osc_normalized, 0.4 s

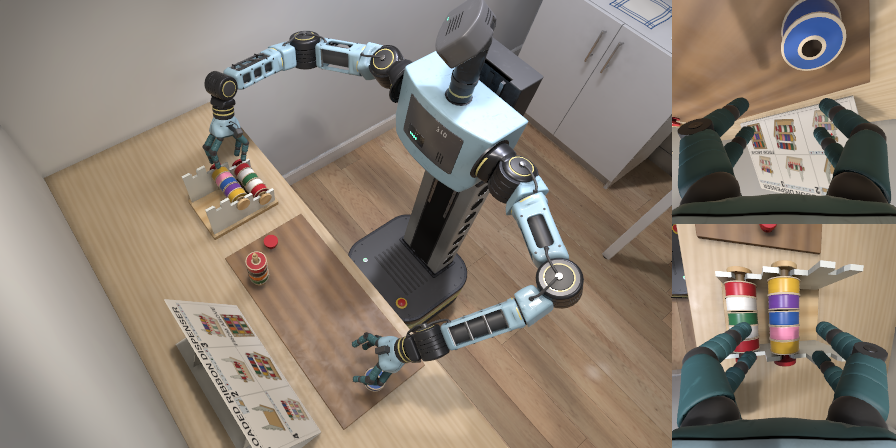R 545 -375 187, 25 31 -92, 97 0 26, 66, tips 19 -41 131, 19 41 131, -19 41 131, -19 -41 131. L 567 322 95, 52 -38 -77, 59 81 0, 72, tips 19 44 131, 19 -44 131, -19 -44 131, -19 43 131. Base. Camera 860 525 1333, -33 -40 -86, -81 59 4

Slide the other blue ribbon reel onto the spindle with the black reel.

[0.000, 0.000, 0.000, 0.000, 0.000, 0.000, -0.18, 0.000, 0.000, 0.000, 0.000, 0.000, 0.000, 0.000, 0.000, 0.000, 0.000, 0.000, 0.000, -0.023, 0.133, -0.089, 0.002, -0.003, 0.011, -0.30, 0.000, 0.000, 0.000, 0.000, 0.000, 0.000, 0.000, 0.000, 0.000, 0.000, 0.000, 0.000, 0.000, 0.000, 0.000]
